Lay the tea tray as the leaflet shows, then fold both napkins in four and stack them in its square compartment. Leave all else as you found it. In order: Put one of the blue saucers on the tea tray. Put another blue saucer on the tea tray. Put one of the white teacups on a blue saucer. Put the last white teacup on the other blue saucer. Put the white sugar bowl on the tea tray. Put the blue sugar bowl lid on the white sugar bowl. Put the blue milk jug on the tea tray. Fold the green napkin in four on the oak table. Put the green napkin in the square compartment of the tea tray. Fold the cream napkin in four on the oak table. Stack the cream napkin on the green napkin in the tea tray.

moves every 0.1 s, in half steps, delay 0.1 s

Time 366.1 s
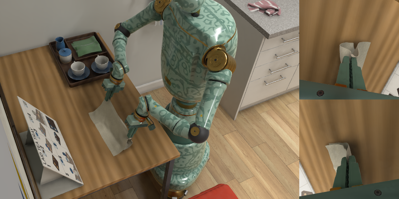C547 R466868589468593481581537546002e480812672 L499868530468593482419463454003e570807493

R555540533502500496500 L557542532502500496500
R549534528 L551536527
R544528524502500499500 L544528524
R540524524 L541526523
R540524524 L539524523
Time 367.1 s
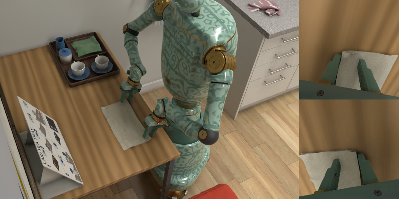C547 R487882602470594483582535546035e492818682 L521882542470594483418466454035e583816497

hold
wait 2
R504476502 L504478502
R508454502500500500535 L507454503e498488489
R508446497502494499500 L505442497500496500500e496484486
R504444488503484498500 L498438487503492498500
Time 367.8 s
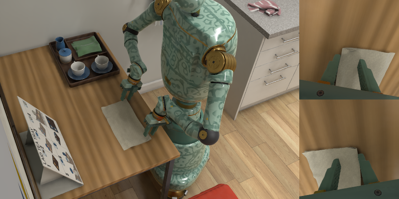C547 R488877602470594483582534546037e491818683 L522877543470594484418466454036e583815496

R493440464506464494500 L480434465509482496500
R487440439508446490500 L464432440517470496500
R484454427512434490500 L449452418522460497500
R483468423513428491500 L441474405525454498500
R482476424513428491500 L437484400526452500500
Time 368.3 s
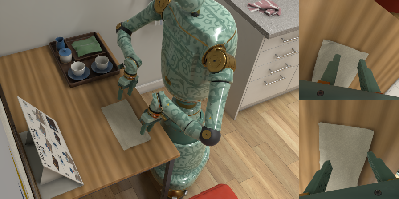C547 R486862591484597480559526577070e481812672 L515861530475596489430474433036e582806488

R480478425515428493500 L435486399527452501500
R480478425517426496500e481476405 L435486399525452503500
R478478426516426499500 L439484406524456504500
R479476428514428500500 L453482428519466504500
R480474432513434501500 L468484451513476506500
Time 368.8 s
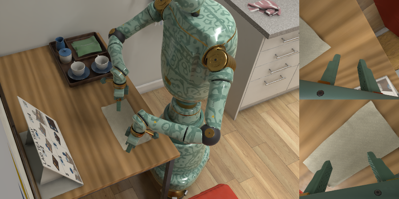C547 R481856569500600491494509599070e474804647 L497857503478597503468495405036e579799484

R482476447509448503500 L484490475
R487482465505464504500
R495490484502480503500 L499500503498500501500
hold
R500500500
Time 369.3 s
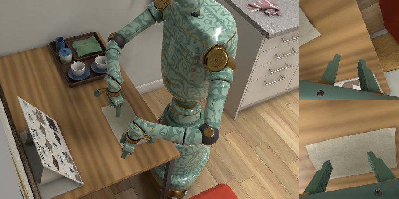C547 R477851557500600500453500588070e474798630 L492855496475597506479500402036e577798484

hold
R501502502500502500480
R509520506
R519540511
R530562516
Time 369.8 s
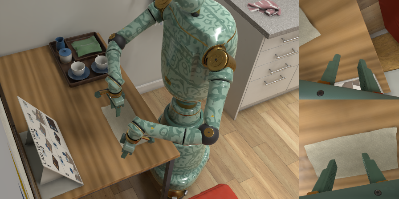C547 R478855557500600500453500588050e475799630 L492855496475597506479500402036e577798484

R537578521
R541584523
R540582522
R533570517498502501500
R522558512 L500498500
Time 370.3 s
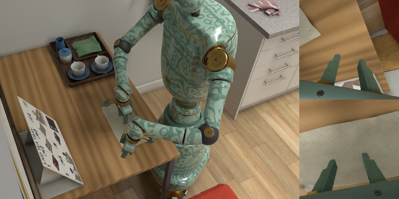C547 R488876563500600500454500589050e482810634 L492855496475597506479500402036e577798484

R512542507500500500500
R507530503
R503514501
R502504503500500500490
R501504502
